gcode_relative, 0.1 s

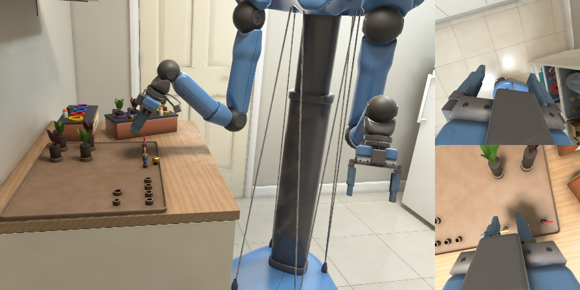R 373 -487 116, 27 -41 -87, -84 -55 0, 37. L 410 273 77, 37 7 -93, 17 -98 -1, 94. Base. Camera 1378 248 495, -87 -37 -33, -41 91 5

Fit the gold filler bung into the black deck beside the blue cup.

T1 G91 G1 X4.0 Y21.9 Z-7.6
